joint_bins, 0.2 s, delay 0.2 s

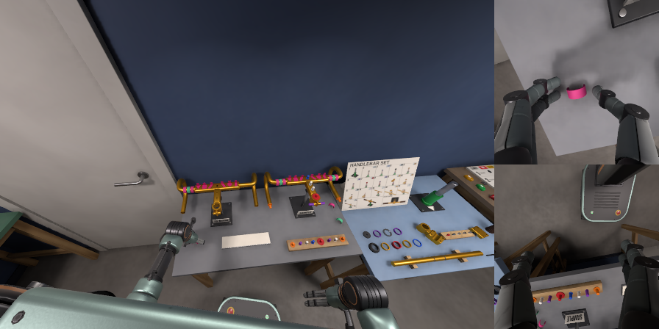R joints -40 14 128 12 -88 -85, 203 -270 944, -2 2 -100, -6 100 2, 126, tips 0 -75 146, 12 74 147, -12 74 147. L joints -9 9 84 8 -65 81, 385 303 823, 17 2 -99, -14 -99 -4, 47, tips 0 32 146, 12 -31 146, -12 -32 147. Torso joints 932. Base. Head 6 47. Camera 131 9 1693, 68 7 -73, 11 -99 0

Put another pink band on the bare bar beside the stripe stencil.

128 128 128 128 128 128 255 128 128 128 128 128 128 128 128 128 128 128 128 128 128 128 87 128 122 129 128 121 129 128 132 129 128 128 128 128 128 128
